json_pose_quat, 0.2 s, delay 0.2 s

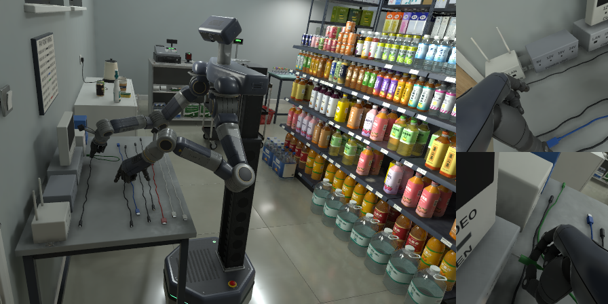R 621 -246 29, 30 2 -95, 0 -100 -2, 0, tips 19 38 106, 19 58 108, 6 45 62, -10 43 56, -22 42 50. L 441 274 157, 0 -35 -94, -100 -1 0, 72, tips 15 12 123, 15 -106 124, 6 -44 74, -10 -40 66, -21 -39 60. Base. Camera 491 1434 752, -32 -87 -37, -95 30 10
{"right": {"position": [0.621, -0.246, 0.029], "rotation": [0.011, -0.988, 0.000, -0.152], "gripper": 0.000, "thumb": [0.019, 0.038, 0.106], "index": [0.019, 0.058, 0.108], "middle": [0.006, 0.045, 0.062], "ring": [-0.010, 0.043, 0.056], "little": [-0.022, 0.042, 0.050]}, "left": {"position": [0.441, 0.274, 0.157], "rotation": [0.124, 0.698, -0.694, 0.125], "gripper": 0.072, "thumb": [0.015, 0.012, 0.123], "index": [0.015, -0.106, 0.124], "middle": [0.006, -0.044, 0.074], "ring": [-0.010, -0.040, 0.066], "little": [-0.021, -0.039, 0.060]}, "base": [0.000, 0.000, 0.000]}

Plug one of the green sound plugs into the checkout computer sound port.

{"right": {"position": [0.624, -0.248, 0.029], "rotation": [0.009, -0.990, 0.000, -0.144], "thumb": [0.020, 0.055, 0.095], "index": [0.022, 0.041, 0.096]}, "left": {"rotation": [0.124, 0.698, -0.694, 0.124], "index": [0.016, -0.106, 0.124], "ring": [-0.010, -0.041, 0.066]}}
